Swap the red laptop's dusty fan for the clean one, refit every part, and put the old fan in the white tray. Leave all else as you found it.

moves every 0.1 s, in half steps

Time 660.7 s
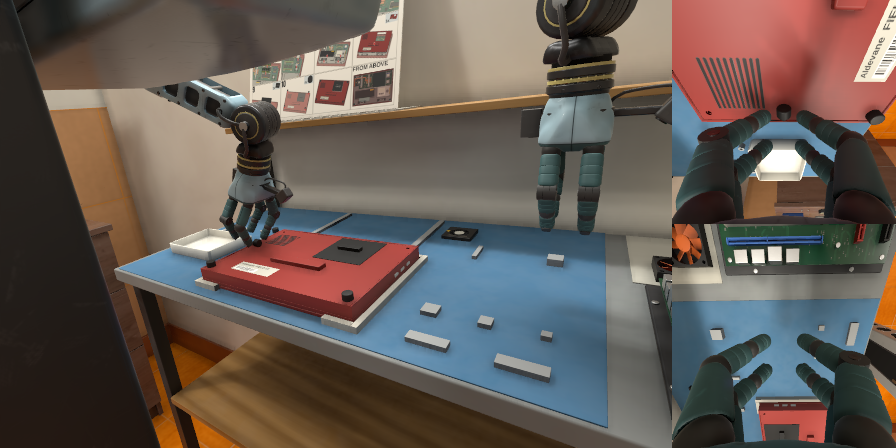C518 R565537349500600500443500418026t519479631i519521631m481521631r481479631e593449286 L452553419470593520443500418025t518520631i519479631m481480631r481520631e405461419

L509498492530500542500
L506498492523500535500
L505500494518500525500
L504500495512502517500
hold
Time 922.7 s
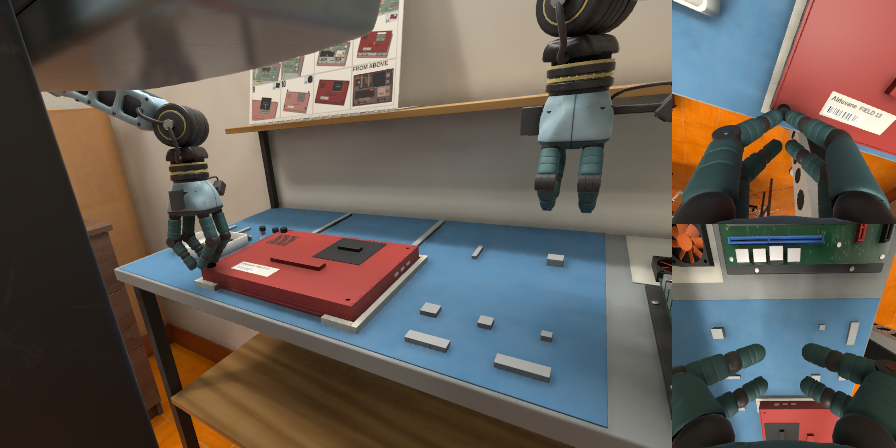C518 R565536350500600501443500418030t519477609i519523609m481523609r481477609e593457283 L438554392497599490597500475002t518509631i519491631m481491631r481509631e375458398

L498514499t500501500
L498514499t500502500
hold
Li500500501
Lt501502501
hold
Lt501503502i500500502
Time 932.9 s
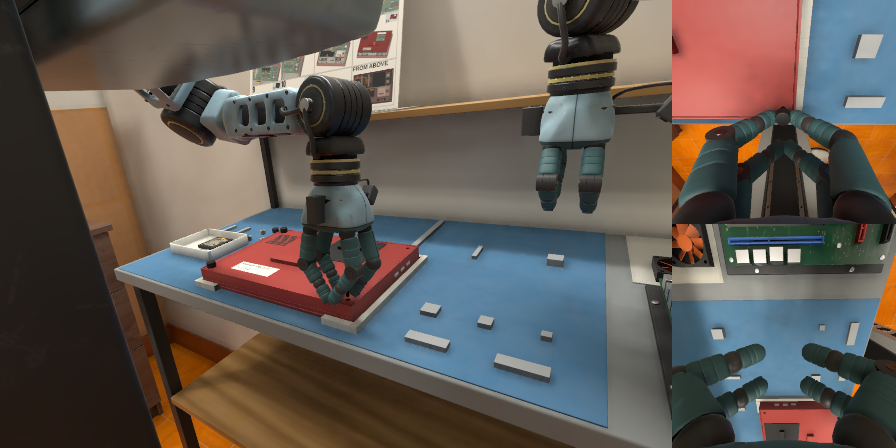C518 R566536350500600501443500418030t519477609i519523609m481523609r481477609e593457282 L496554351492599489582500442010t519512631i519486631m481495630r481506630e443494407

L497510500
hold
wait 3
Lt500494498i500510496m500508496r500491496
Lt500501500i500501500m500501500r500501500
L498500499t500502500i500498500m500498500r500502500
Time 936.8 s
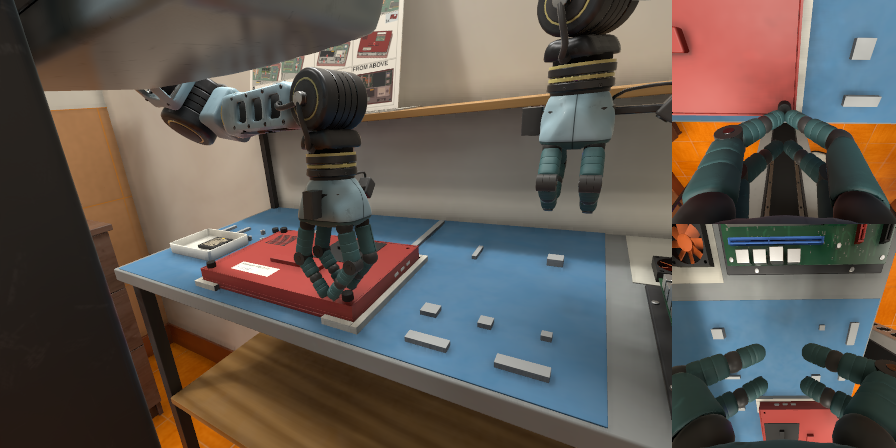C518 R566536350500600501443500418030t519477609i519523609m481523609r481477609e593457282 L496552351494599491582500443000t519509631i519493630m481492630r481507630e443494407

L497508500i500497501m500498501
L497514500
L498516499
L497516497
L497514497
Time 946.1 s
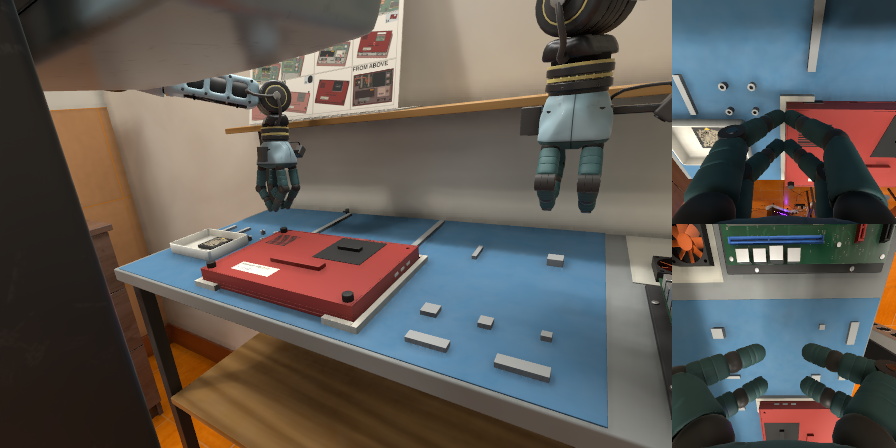C518 R565536350500600501443500418030t519477609i519523609m481523609r481477609e593457282 L465545441492599489582500443000t519507631i519494631m481494632r481506632e403467417

Lt500497498i500506497m500507496r500492497
Lt500497499m500507497r500493497
L497498500504500498500t500499499i500503498m500505497r500495497
L494498508512500492500t500507500i500495499m500496499r500505499
L490496515520500485500t500517501i500483501m500483500r500517500
L486496520526500480500t500520501i500478501m500478500r500522500
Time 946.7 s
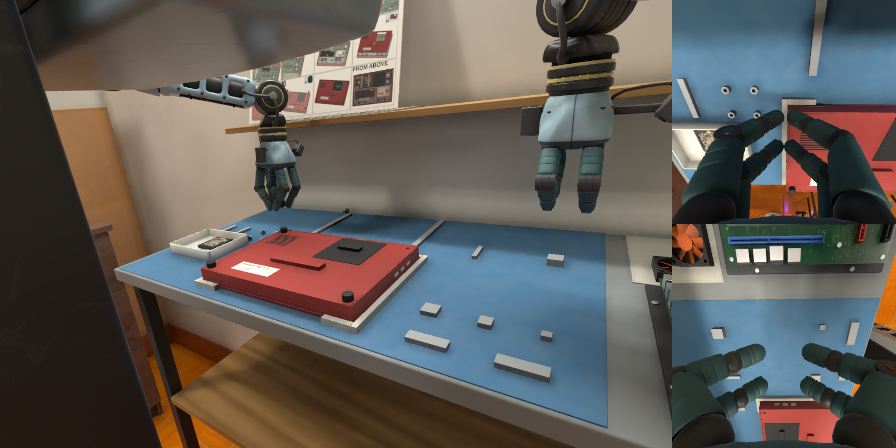C518 R565536350500600501443500418030t519477609i519523609m481523609r481477609e593457282 L464545443495600494582500443008t519514631i519490631m481489631r481511631e400467416

L485496521530500478500i500482500
L484496523535500477500
L484496523535500477500
L484498523532500477500m500499500r500501500
L485498521530500478500
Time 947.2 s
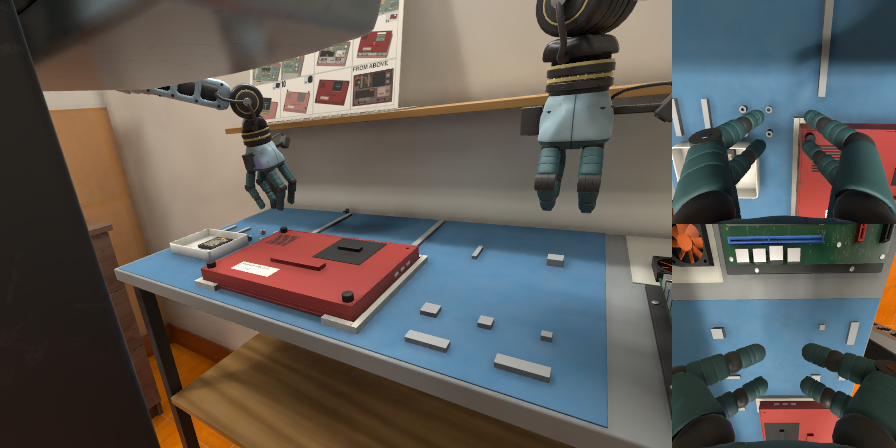C518 R565536350500600501443500418030t519477609i519523609m481523609r481477609e593457282 L462545448511598516582501443040t519528632i519472631m481472631r481528631e390464411

L486498520528500479500
L489496517525500482500
hold
L496498505
hold
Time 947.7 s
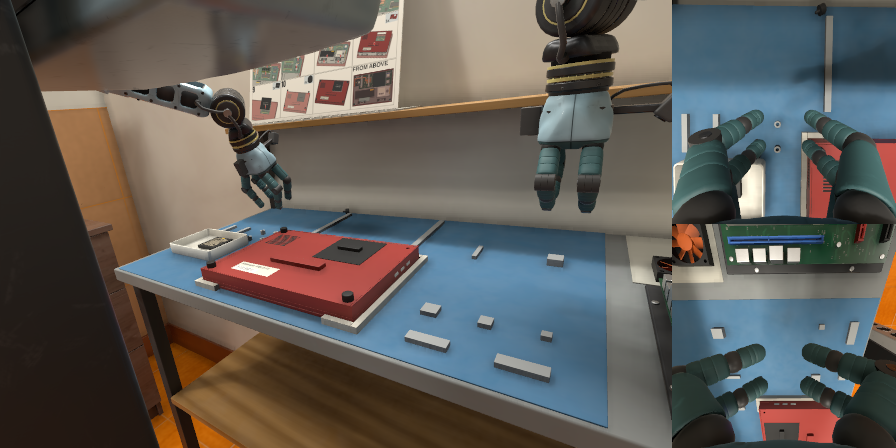C518 R565536350500600501443500418030t519477609i519523609m481523609r481477609e593457282 L460544452521593530582500443041t519528632i519472631m481472631r481528631e384462407

hold
hold
hold
hold
Le497514495
Le493524489
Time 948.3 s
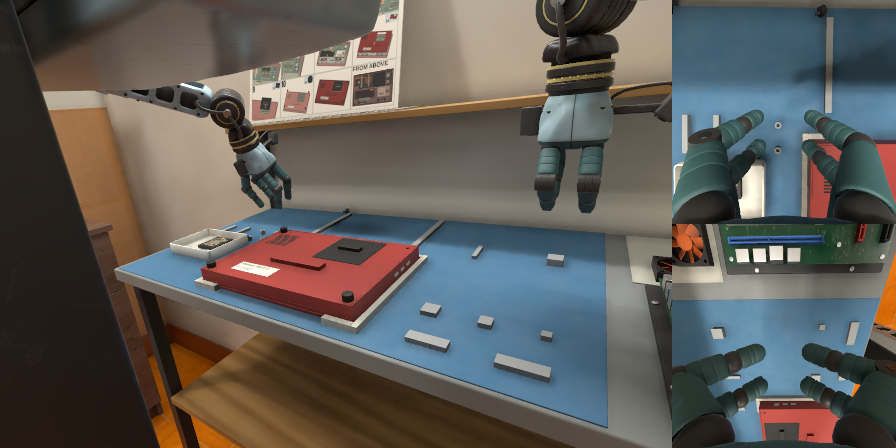C518 R565536350500600501443500418030t519477609i519523609m481523609r481477609e593457282 L460544452521593531582500443041t519528632i519472631m481472631r481528631e384462407

Le493532487
Le493534484
Le495538483
Le495542481
Le495546478
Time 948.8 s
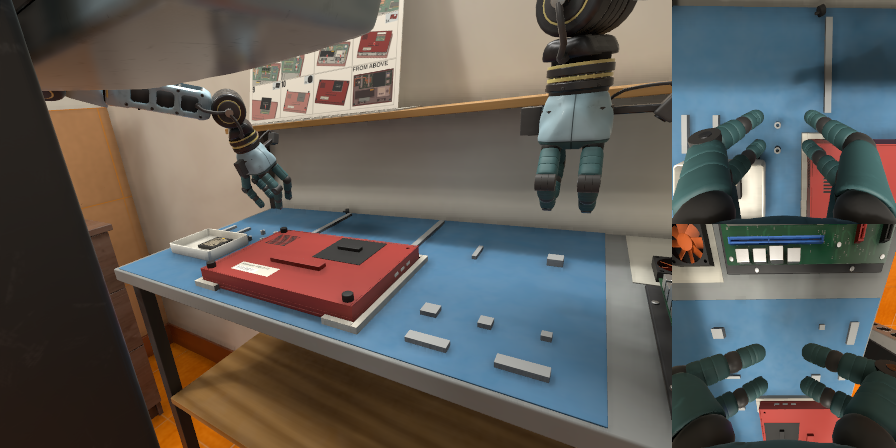C518 R565536350500600501443500418030t519477609i519523609m481523609r481477609e593457282 L460544452521593530582500443041t519528632i519472631m481472631r481528631e383469404

L500498497501502498500e496552473
Le500562469
Le504576460
Le514590452
L497498500502498501500e523600444
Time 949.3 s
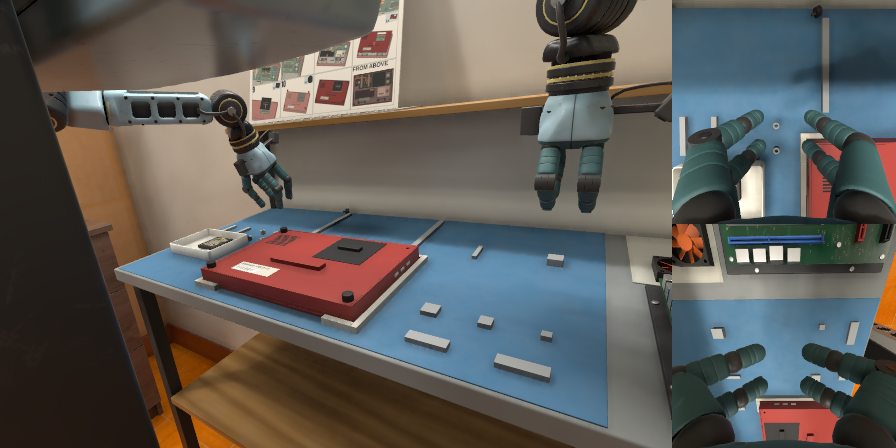C518 R565536350500600501443500418030t519477609i519523609m481523609r481477609e593457282 L460544452522593530581499442041t519528632i519472631m481472631r481528631e383482397

Le536606437
Le550610432
Le565608429
L498502499503498500500e575598430
L505508509515498491500e549568437
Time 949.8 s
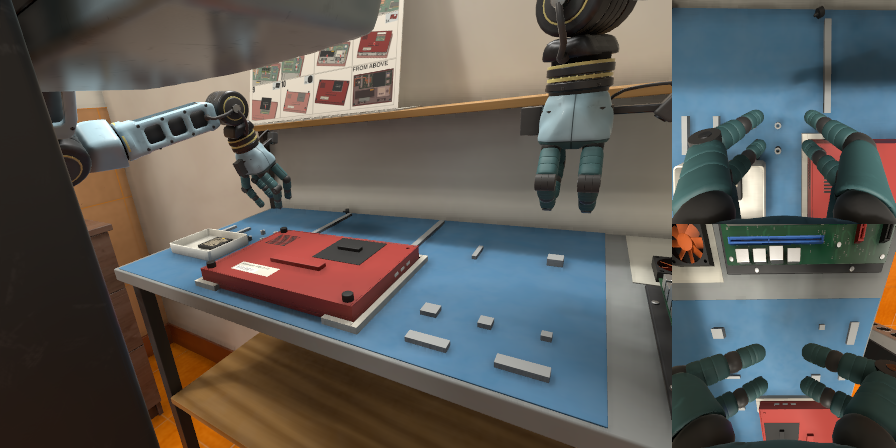C518 R565536350500600501443500418030t519477609i519523609m481523609r481477609e593457282 L460544452523592531582499443041t519528632i519472631m481472631r481528631e392503383

L511514522531500481500e521540440
L517520537544500471500e501526436
L520522545555500465500
L520522545556500463500e507524431
L520520539552500465500e516524439
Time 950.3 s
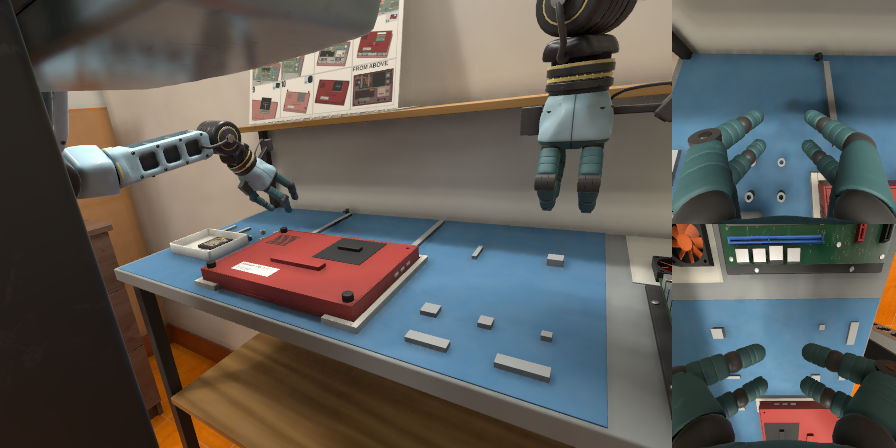C518 R565536350500600501443500418030t519477609i519523609m481523609r481477609e593457282 L463549461539573556582500443041t519528632i519472631m481472631r481528631e395510370

L514512527539500475500e517518457
Le512510476
hold
hold
L503498500
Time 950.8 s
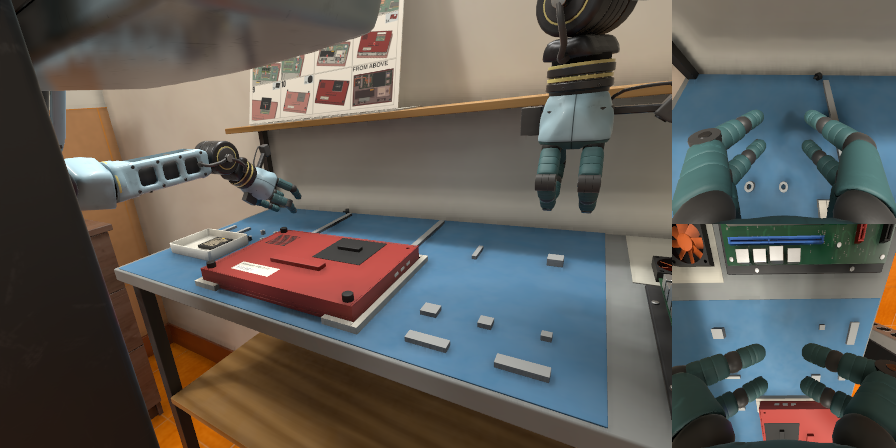C518 R565536350500600501443500418030t519477609i519523609m481523609r481477609e593457283 L464550464545562564582500443041t519528632i519472631m481472631r481528631e397512365

hold
Lt500514500i500484500
Lt500529500i500480500
Lt500528500i500481500
Lt500528495i500479497
Lt500530489i500479496
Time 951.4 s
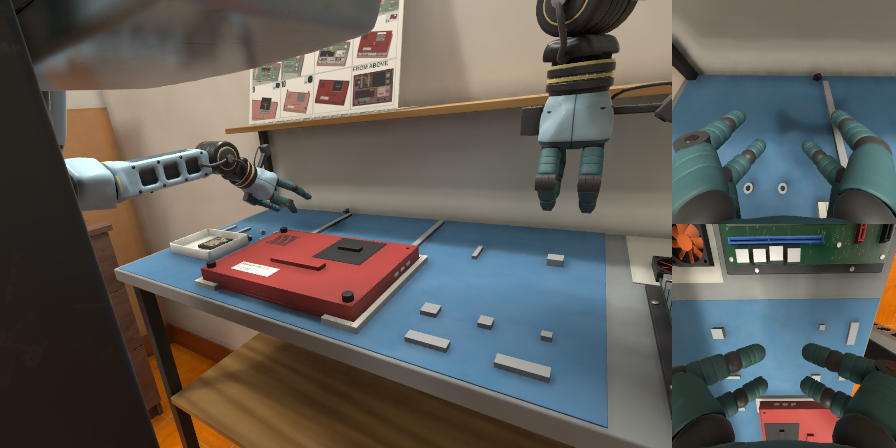C518 R565536350500600501443500418030t519477609i519523609m481523609r481477609e593457283 L465550464545562565582500443094t519560631i519450631m481472631r481528631e397512365

Lt500526488i500481495
Lt500520489i500485496
Lt500512492i500489497
Lt500507495i500491497
Li500492497
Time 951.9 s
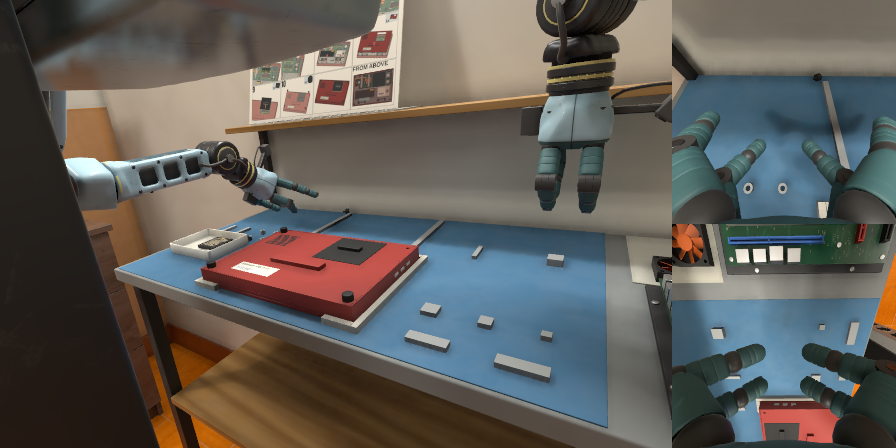C518 R565536350500600501443500418030t519477609i519523609m481523609r481477609e593457283 L465550464545562565582500443112t519591616i519428625m481472631r481528631e397512365

Li500492497
Li500493497
Li500493497
Li500494497
L501500498i500498499
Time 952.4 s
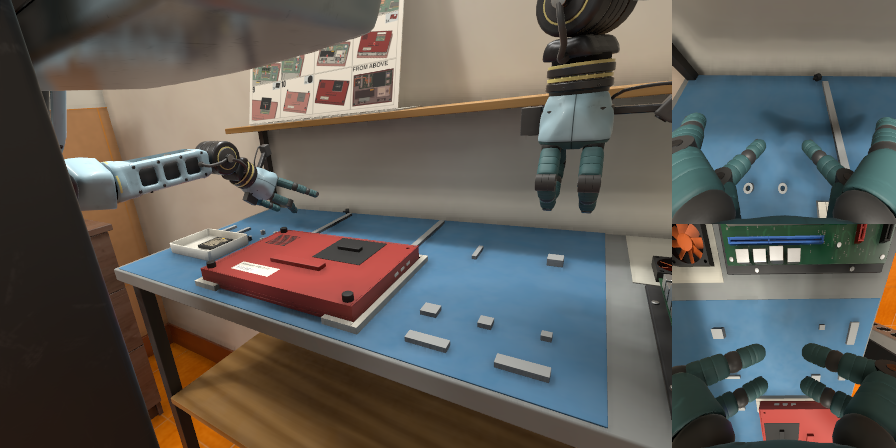C518 R565536350500600501443500418030t519477609i519523609m481523609r481477609e593457283 L465550464545562565582500443112t519592615i519418621m481472631r481528631e397512365

L519502505504500495500i500498499
L540504514508500491500i500498499
L564506523509500486500
L581508530511500483500i500498499
L590510532514500480500i500498499
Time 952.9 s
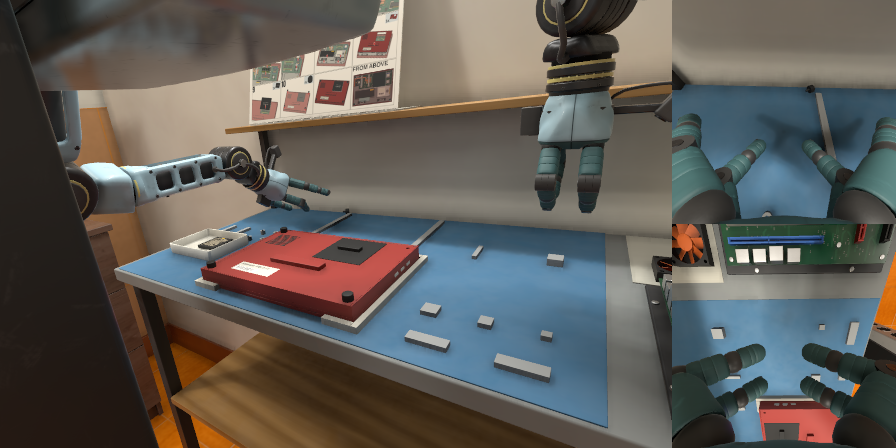C518 R565536350500600501443500418030t519477609i519523609m481523609r481477609e593457283 L474551467549556567582497443112t519592615i519414619m481472631r481528631e403514367

L594510533515500479500i500498499
L592510533515500479500i500497498e587518517
L584510533516500480500i500497498e592516513
L573512531i500497497e587510514
L557512531506498492500e574502519
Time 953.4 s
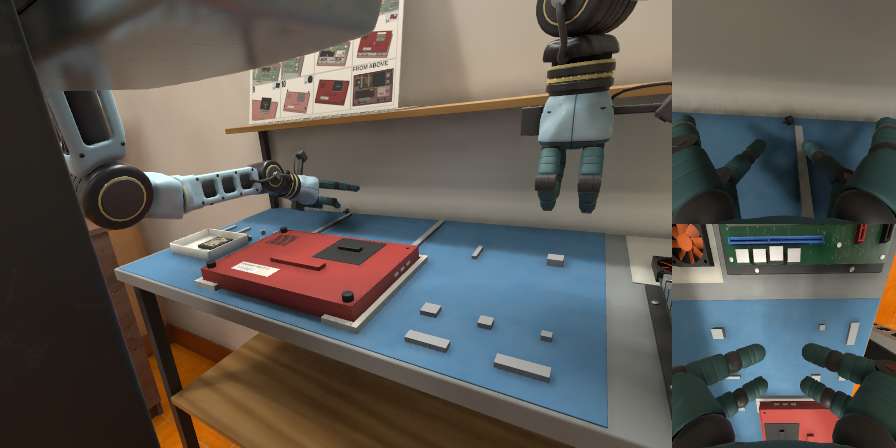C518 R566536350500600501443500418030t519477609i519523609m481523609r481477609e593457282 L492553475555542572581492442112t519592615i519410617m481472631r481528631e420518371

L542514531i500498498e561496526
L530516530i500499499e546492529
L519512521e529492524
Le516496515
hold
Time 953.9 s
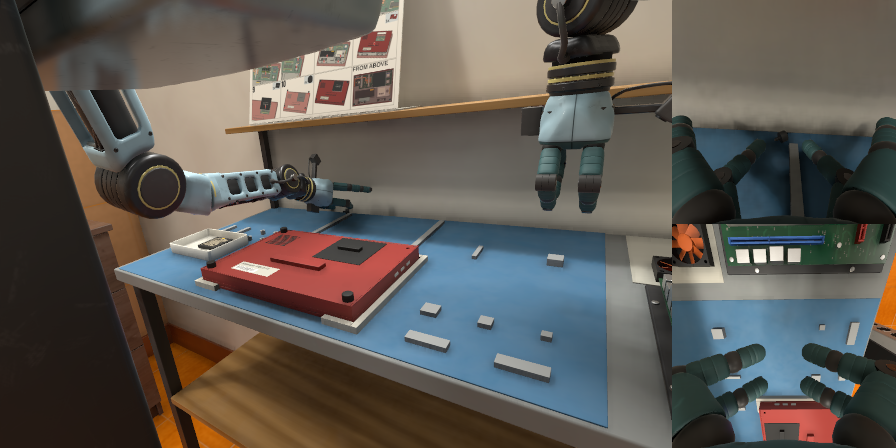C518 R566536350500600501443500418030t519477609i519523609m481523609r481477609e593457282 L498556480555540573582491443112t519592615i519408615m481472631r481528631e429517376

hold
hold
L504504508503500500500
L510510516504500498500e516492521
L515514523506500499500e521488528
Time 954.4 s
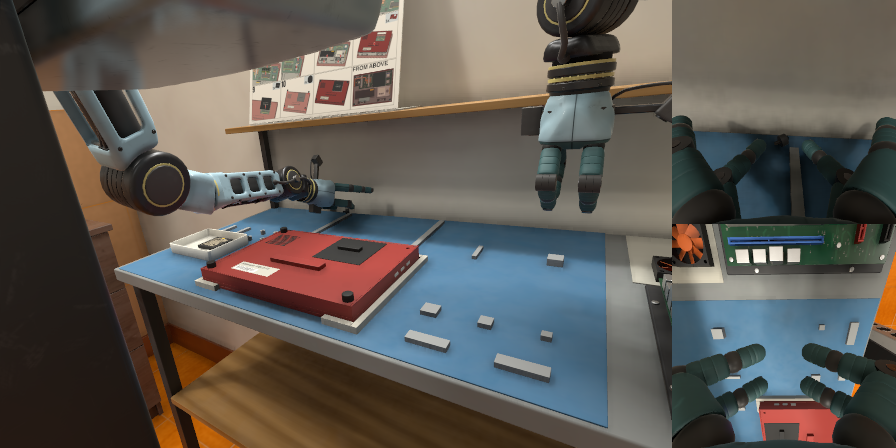C518 R566536350500600501443500418030t519477609i519523609m481523609r481477609e593457282 L499557482556539573582492443112t519592615i519408615m481472631r481528631e430517377

L516514521e523488529
L512512517503500500500e517488527
L506510512
L505508509
L503508505
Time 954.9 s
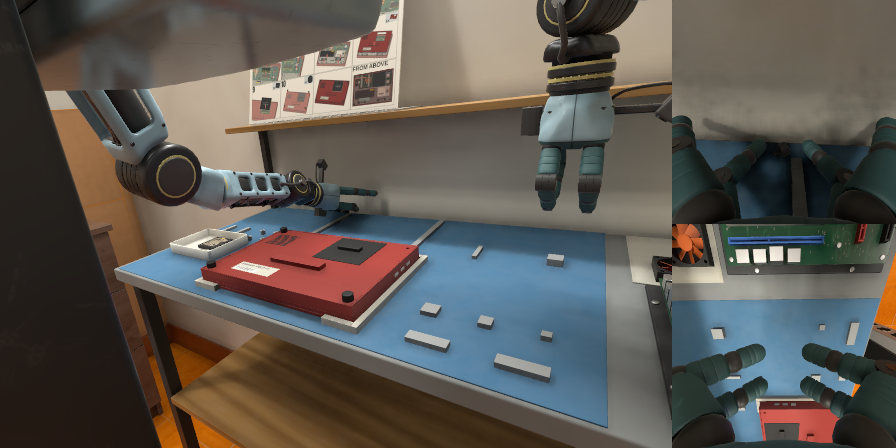C518 R566536350500600501443500418030t519477609i519523609m481523609r481477609e593457282 L502559485556538574581493443112t519592615i519408615m481472631r481528631e433514382

L502504504
hold
L500500500
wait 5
L496498499
hold
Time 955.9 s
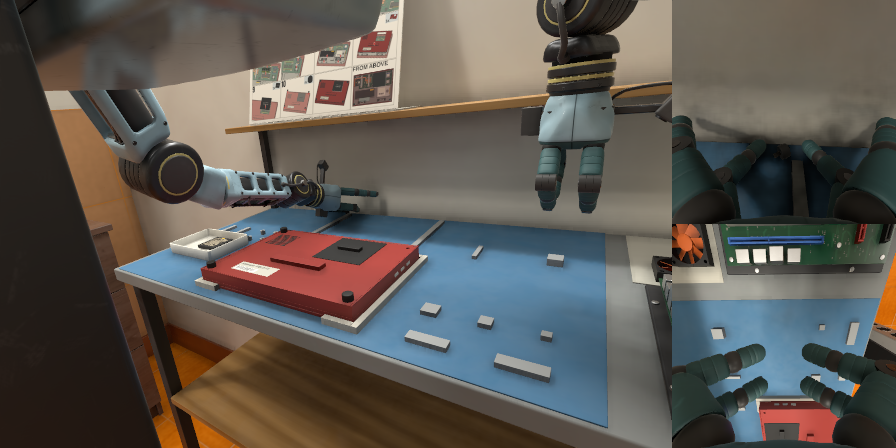C518 R566536350500600501443500418030t519477609i519523609m481523609r481477609e593457282 L502560486556538574582493443112t519592615i519408615m481472631r481528631e433514383

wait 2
Lm500504500r500497500
Lm500502501r500498501
Lm500502501
Lm500502501r500498501
Lm500503500
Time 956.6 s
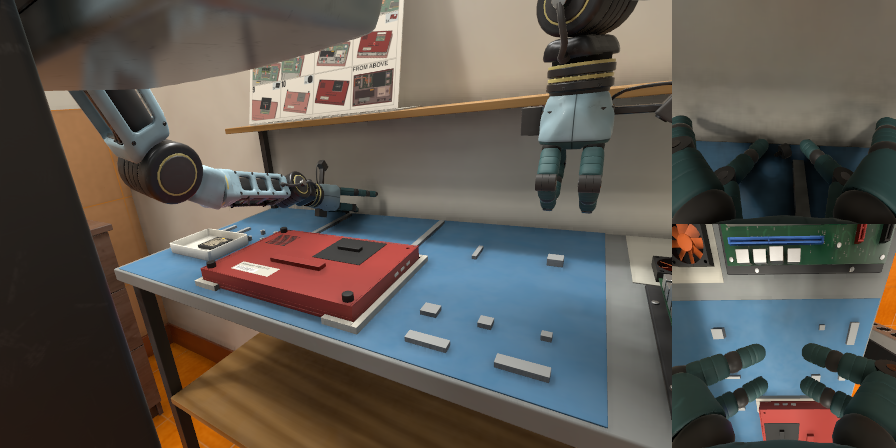C518 R566536350500600501443500418030t519477609i519523609m481523609r481477609e593457282 L502560486556538574582493443112t519592615i519408615m481475632r481526632e433514383

Lm500504500r500497500
Lm500504500r500497500
Lm500504500r500497500
Lm500504500r500497500
Lm500504499r500497500
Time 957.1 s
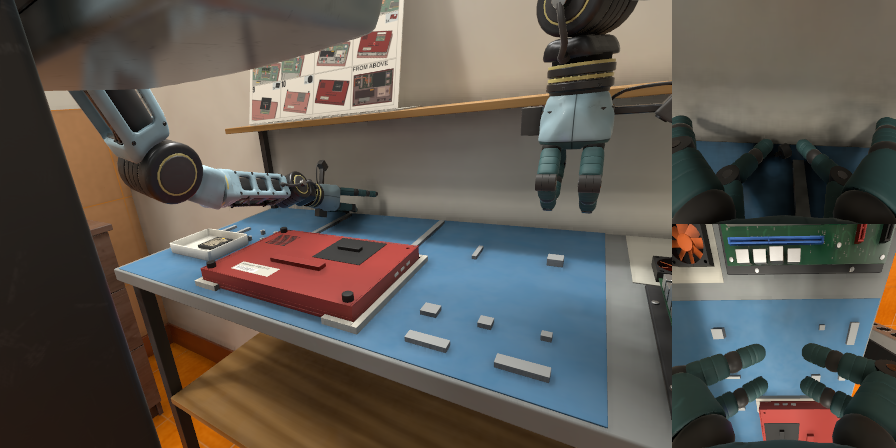C518 R566536350500600501443500418030t519477609i519523609m481523609r481477609e593457282 L502560486556538574582493443112t519592615i519408615m481480632r481522632e433514383

Lm500504499r500496500
Lm500504499
Lr500496499
Lm500503500r500496499
Lm500503500r500496499
Lm500503500
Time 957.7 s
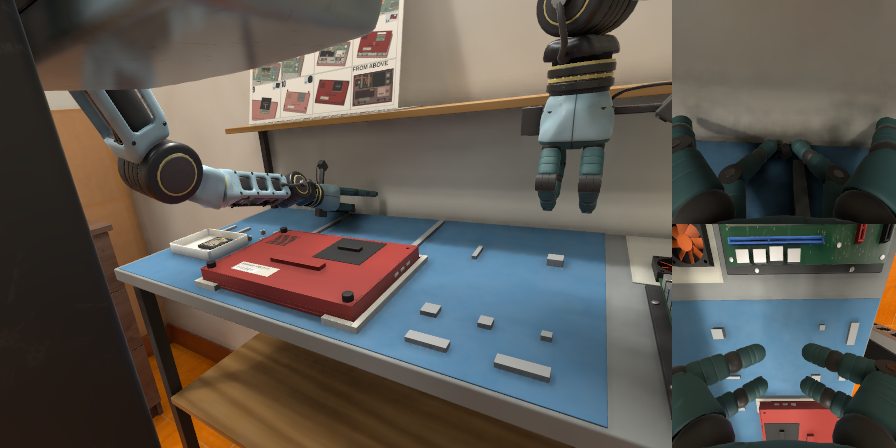C518 R566536350500600501443500418030t519477609i519523609m481523609r481477609e593457282 L502560486556538574582493443112t519592615i519408615m481485631r481516631e433514383

L498500496r500497500
Lr500497500
hold
L498498499m500502499r500497499
Lm500503499r500496499
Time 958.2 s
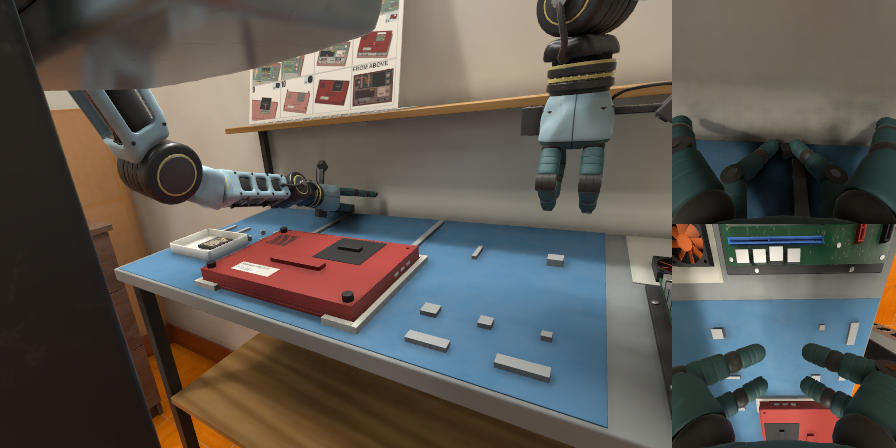C518 R566536350500600501443500418030t519477609i519523609m481523609r481477609e593457282 L502560485556538574582493443112t519592615i519408615m481487632r481514631e433514383

hold
Lm500504499r500496499
hold
Lr500496498
hold
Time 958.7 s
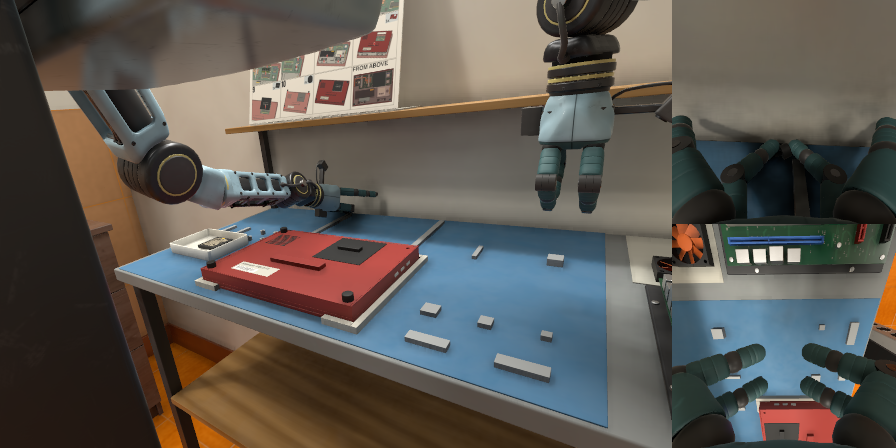C518 R566536350500600501443500418030t519477609i519523609m481523609r481477609e593457282 L502560486556538574582493443112t519592615i519408615m481487631r481513631e433514383

hold
hold
L497496497
L494494498
L488494498
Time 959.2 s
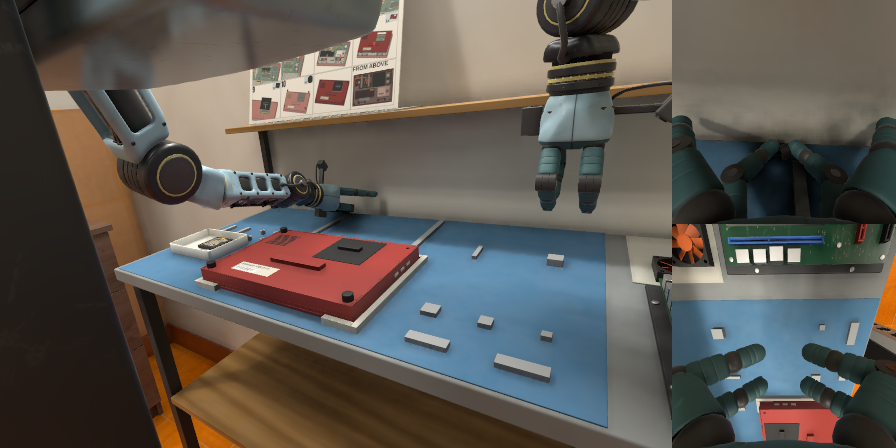C518 R566536350500600501443500418030t519477609i519523609m481523609r481477609e593457282 L502560485556538574582493443112t519592615i519408615m481487632r481512631e433514383

L480494502
L471496504
L462498505
L457498506
L455498502502506501500
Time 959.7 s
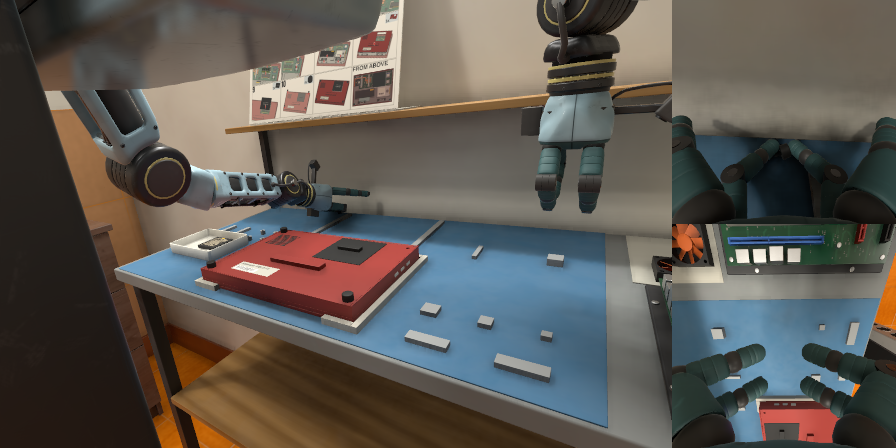C518 R566536350500600501443500418030t519477609i519523609m481523609r481477609e593457282 L496560486555538574582493443112t519592615i519408615m481487632r481512631e427514384

L458494497503512500500
L459494493501520498500
L459496487500526500500
L446504484499528502500
L430510482497528503500
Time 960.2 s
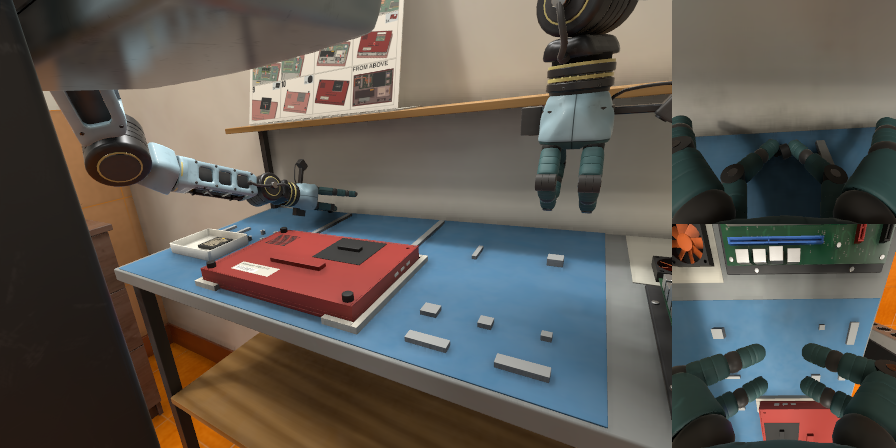C518 R565536350500600501443500418030t519477609i519523609m481523609r481477609e593457282 L491558486564536568574494433112t519592615i519408615m481487632r481512631e410503397

L420508481496530502500
L424504477496532502500
L436500477497534500500
L452500476497534500500
L462498477497536500500
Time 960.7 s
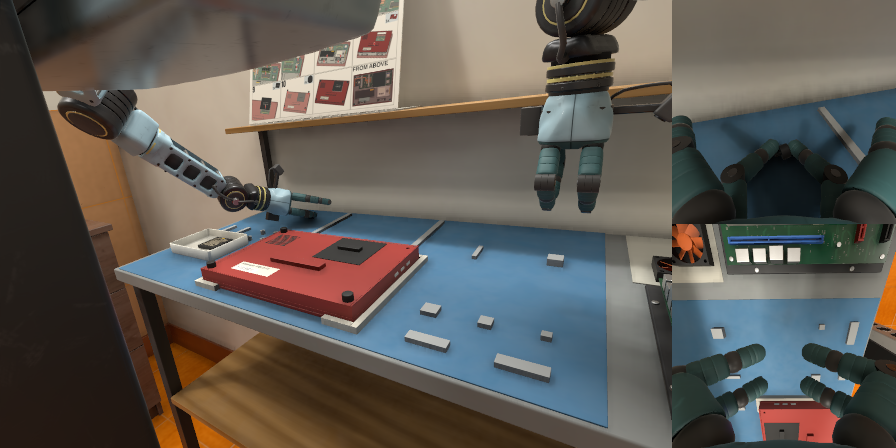C518 R565536350500600501443500418030t519477609i519523609m481523609r481477609e593457282 L477559481577537552558494418112t519592615i519408615m481487632r481512631e402486408

L466498478499536502500
L469498478499534502500
L471498479500534500500
L472498477500534500500
L472500474499534502500e527496514
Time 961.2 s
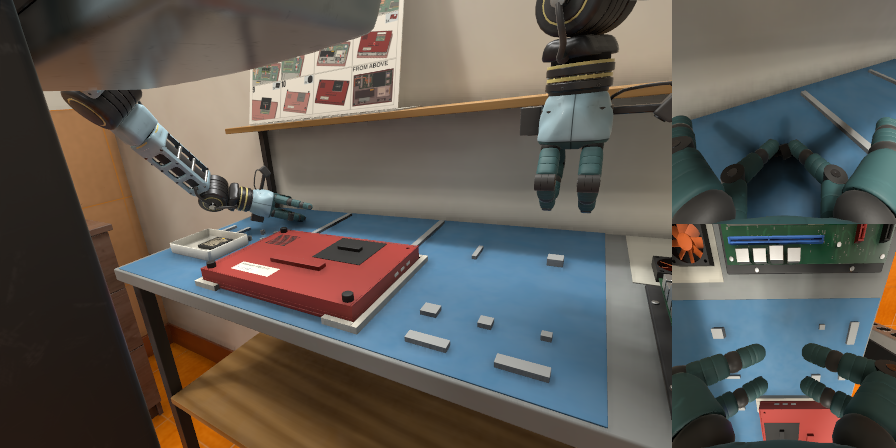C518 R565536350500600501443500418030t519477609i519523609m481523609r481477609e593457282 L471560477586537534539493408112t519592615i519408615m481487632r481512631e403482411

L473500476499534502500e533498514
L474498479500532500500e537504512
L478496482500530500500e541516507
L483496486500526500500
L486498486500520500500
